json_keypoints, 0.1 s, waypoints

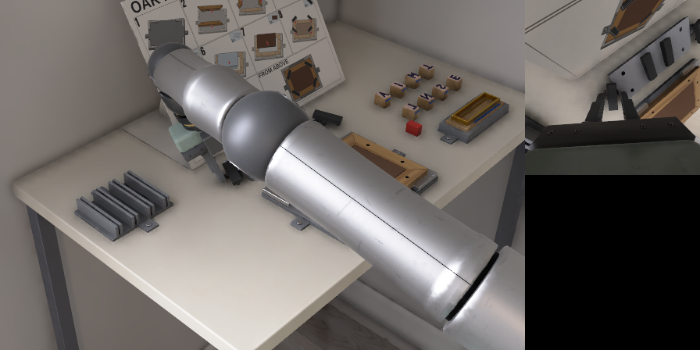R 692 -180 872, -17 -34 -93, -41 -83 38, 30. Camera -93 570 1665, 55 -58 -60, -72 -69 0
{"arm": {"points": [711.4, -138.6, 983.2, 701.8, -158.9, 862.7, 681.3, -200.4, 881.7]}}

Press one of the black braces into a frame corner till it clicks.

{"arm": {"points": [710.7, -138.5, 984.0, 701.3, -158.7, 863.5, 680.8, -200.2, 882.4]}}
